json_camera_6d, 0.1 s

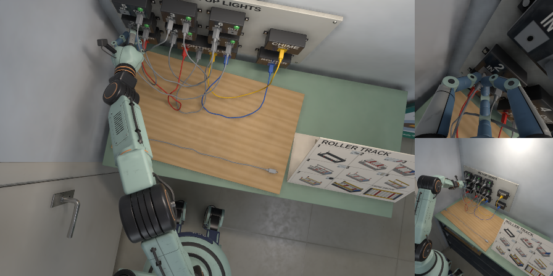R -241 -326 956, -3 -86 51, 100 -7 -6, 4, tips 0 -13 146, 2 2 140, -11 9 146. Base. Camera 2015, 2 -8 -100
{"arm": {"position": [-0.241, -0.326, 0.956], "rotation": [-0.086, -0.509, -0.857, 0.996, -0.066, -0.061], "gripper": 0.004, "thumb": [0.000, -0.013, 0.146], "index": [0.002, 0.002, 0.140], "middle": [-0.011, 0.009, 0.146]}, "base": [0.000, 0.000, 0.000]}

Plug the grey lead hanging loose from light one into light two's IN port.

{"arm": {"position": [-0.241, -0.328, 0.956], "rotation": [-0.086, -0.505, -0.859, 0.996, -0.066, -0.061], "gripper": 0.000, "thumb": [0.000, 0.004, 0.137], "index": [-0.006, -0.003, 0.134], "middle": [0.008, -0.004, 0.133]}, "base": [0.000, 0.000, 0.000]}
